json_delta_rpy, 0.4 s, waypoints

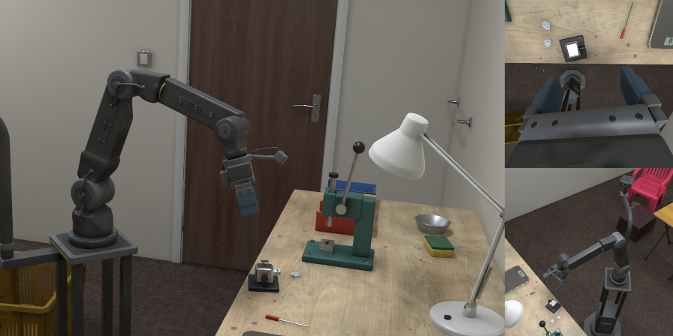R 424 223 214, 28 18 -94, 83 -54 14, 94. Camera 1647 -599 699, -80 54 -26, 54 84 6

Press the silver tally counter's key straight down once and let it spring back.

{"done": true}
